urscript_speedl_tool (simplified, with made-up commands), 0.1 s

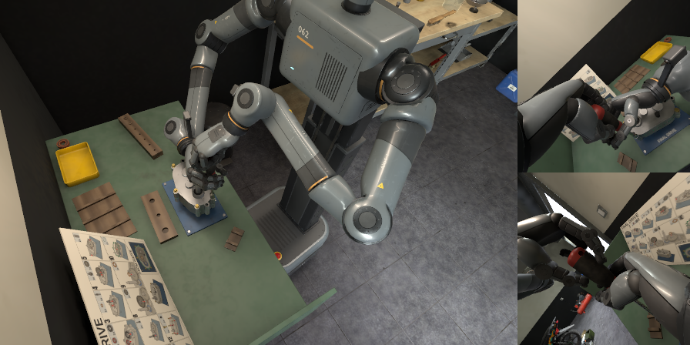R -33 721 485, 93 -1 -37, -37 1 -93, 4, tips 17 37 123, 24 58 124, 6 57 125, -14 57 121. L -62 670 495, 0 100 0, 90 0 44, 28, tips 17 -24 124, 25 -68 125, 6 -69 125, -13 -41 67. Base. Camera 1807, 8 82 57, 99 -10 0

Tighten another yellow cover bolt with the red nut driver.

right: speedl(in_tool([0.000, 0.000, 0.000, 0.00, 0.00, 0.00]), a=5)
right: rq_move(246)
right: set_thumb([0.000, 0.000, 0.000])
right: set_index([0.000, 0.000, 0.000])
right: set_middle([0.000, 0.000, 0.000])
right: set_ring([0.000, 0.000, 0.000])
left: speedl(in_tool([-0.004, -0.004, -0.001, 0.00, 0.02, 0.69]), a=5)
left: rq_move(223)
left: set_thumb([0.000, -0.048, -0.009])
left: set_index([-0.001, 0.026, 0.001])
left: set_middle([0.000, 0.016, 0.002])
left: set_ring([0.000, 0.000, -0.020])
set_base([0.000, 0.000, 0.00])
